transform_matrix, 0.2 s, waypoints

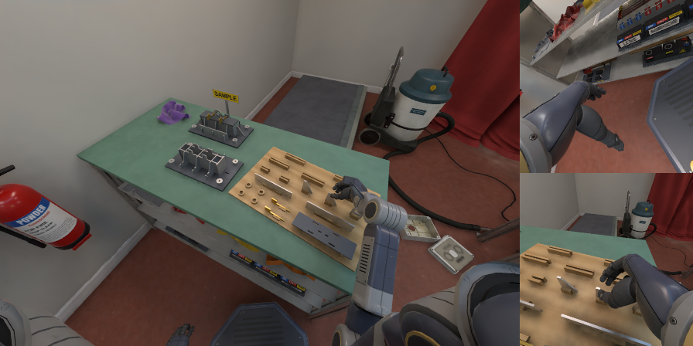R 482 -302 950, 40 36 -84, 75 -66 8, 15, tips 15 32 124, 23 62 125, 7 62 125, -10 40 66, -22 39 59. L 91 271 523, 0 0 -100, -100 0 0, 96, tips 15 12 123, 21 -106 124, 4 -106 125, -13 -107 122, -28 -104 102. Base. Head -4 49. Camera 108 -5 1509, 65 -4 -76, -6 -100 0
right matrix: 0.525 0.750 0.402 0.482 0.662 -0.657 0.361 -0.302 0.535 0.076 -0.842 0.950; gripper: 0.015; thumb: 0.015 0.032 0.124; index: 0.023 0.062 0.125; middle: 0.007 0.062 0.125; ring: -0.010 0.040 0.066; little: -0.022 0.039 0.059
left matrix: 0.000 -1.000 0.000 0.091 -1.000 0.000 -0.001 0.271 0.001 0.000 -1.000 0.523; gripper: 0.096; thumb: 0.015 0.012 0.123; index: 0.021 -0.106 0.124; middle: 0.004 -0.106 0.125; ring: -0.013 -0.107 0.122; little: -0.028 -0.104 0.102
base: 0.000 0.000 0.000
head: -0.063 0.857

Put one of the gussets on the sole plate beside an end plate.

right matrix: 0.525 0.751 0.401 0.482 0.664 -0.656 0.360 -0.301 0.533 0.077 -0.843 0.950; gripper: 0.014; ring: -0.010 0.040 0.065; little: -0.021 0.038 0.059
left matrix: 0.000 -1.000 0.000 0.092 -1.000 0.000 -0.001 0.271 0.001 0.000 -1.000 0.523
